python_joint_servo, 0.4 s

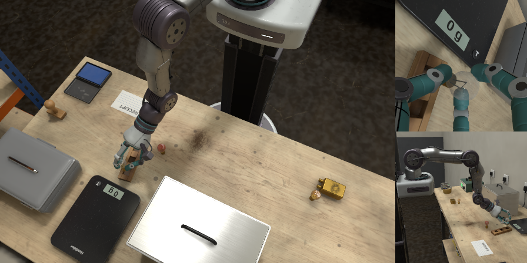R joints 17 84 94 -49 58, 557 -151 71, 75 -23 -62, 7 -90 42, 21, tips 0 -17 123, 15 9 123, -16 9 124. Torso joints 884. Camera 731 205 875, -40 -23 -89, -45 89 -3
arm.servo_j([0.297, 1.461, 1.636, -0.858, 1.007])
arm.gripper.move(0.021)
arm.move_thumb(0.000, -0.017, 0.123)
arm.move_index(0.015, 0.009, 0.123)
arm.move_middle(-0.016, 0.009, 0.124)
torso.move(0.884)

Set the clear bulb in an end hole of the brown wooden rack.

arm.servo_j([0.296, 1.466, 1.597, -0.786, 0.956])
arm.gripper.move(0.006)
arm.move_thumb(0.000, -0.014, 0.122)
arm.move_index(0.014, 0.009, 0.123)
arm.move_middle(-0.013, 0.005, 0.121)
